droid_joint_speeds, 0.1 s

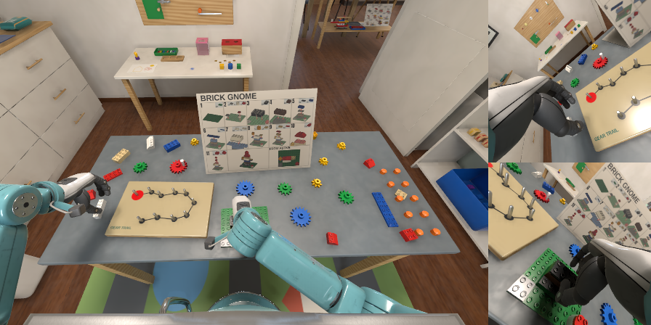R joints 15 5 -56 108 -19 -86 51, 370 11 56, 0 0 -100, 100 7 0, 19, tips 17 23 107, 17 70 108, 6 43 71. L joints -7 29 21 127 30 -82 10, 389 401 143, 0 0 -100, -99 -14 0, 38, tips 15 -21 124, 24 -74 125, 6 -74 125. Torso joints 324. Base. Head 0 52. Camera 138 0 633, 62 0 -78, 0 -100 0

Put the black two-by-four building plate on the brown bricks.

[-0.01, 0.01, 0.00, 0.00, 0.00, 0.02, 0.00, 0.86, 0.000, 0.000, 0.000, 0.005, -0.019, 0.001, 0.000, 0.000, 0.000, 0.00, 0.00, 0.00, 0.00, 0.00, 0.00, 0.00, 0.60, 0.000, 0.000, 0.000, 0.000, 0.000, 0.000, 0.000, 0.000, 0.000, 0.000, 0.000, 0.000, 0.00, 0.00, 0.00]
